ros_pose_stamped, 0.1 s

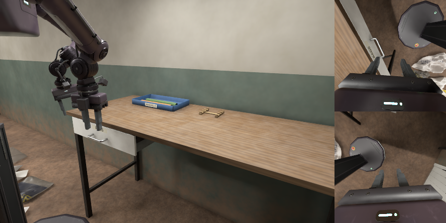R 315 -160 951, 3 5 -100, 86 -52 0, 36. L 202 146 934, 14 11 -98, -96 -22 -16, 60. Base. Camera 374 -869 1202, 28 92 -28, 96 -29 0
right_pose: {position: {x: 0.3151, y: -0.1604, z: 0.9511}, orientation: {x: -0.870, y: -0.492, z: -0.024, w: 0.012}}
right_gripper: {position: 0.0358}
left_pose: {position: {x: 0.2017, y: 0.1460, z: 0.9340}, orientation: {x: -0.781, y: 0.618, z: -0.023, w: 0.086}}
left_gripper: {position: 0.0598}
base: {forward: 0.0000, left: 0.0000, turn_left: 0.000}

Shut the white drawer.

right_pose: {position: {x: 0.3149, y: -0.1606, z: 0.9512}, orientation: {x: -0.870, y: -0.491, z: -0.024, w: 0.013}}
left_pose: {position: {x: 0.1985, y: 0.1429, z: 0.9456}, orientation: {x: -0.763, y: 0.643, z: -0.012, w: 0.061}}
base: {forward: -0.0001, left: -0.0001, turn_left: 0.000}
